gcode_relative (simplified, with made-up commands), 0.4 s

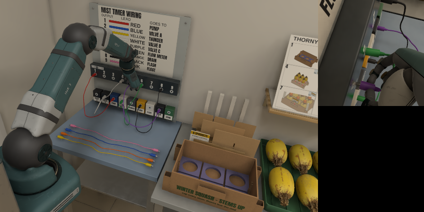R 728 161 205, 37 63 -68, 2 -74 -68, 1, tips 15 35 106, 21 57 109, 6 46 63. Camera -190 -500 779, 76 39 -52, 50 -86 9

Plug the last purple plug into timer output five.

G91 G1 X0.4 Y-0.3 Z-0.4 A0.6 B0.0 C-0.7 S0.6
M100 (thumb) -0.9 2.1 -1.5
M100 (index) 0.4 -3.6 -2.7
